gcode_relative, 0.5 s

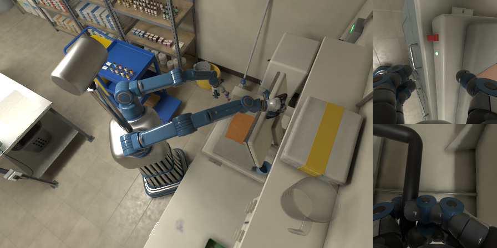R 834 -237 1476, 94 -21 -25, 21 -20 96, 7, tips 0 -49 117, 15 -21 83, -13 -17 73. L 684 201 1038, 33 -32 -89, 63 -63 46, 66, tips 0 45 116, 15 -43 117, -15 -43 117. Camera 297 -636 2383, 3 45 -89, 96 -26 -9

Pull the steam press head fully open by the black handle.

T1 G91 G1 X-40.2 Y27.6 Z-6.6 A0.0 B0.0 C0.0 S86.1
T1 M100 (thumb) 0.0 -21.6 3.0
T1 M100 (index) 5.1 75.9 20.5
T1 M100 (middle) -5.7 81.0 29.4
T2 G91 G1 X0.5 Y-0.1 Z-0.3
